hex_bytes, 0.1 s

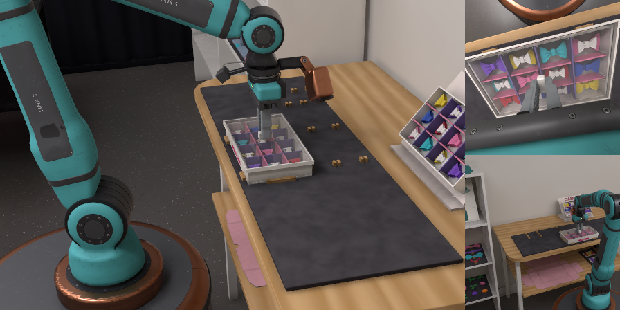R 41 593 1290, -1 100 0, -20 0 98, 13. Camera 658, -2 45 89, 100 5 0

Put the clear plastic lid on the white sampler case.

8017FC817800800800FFD
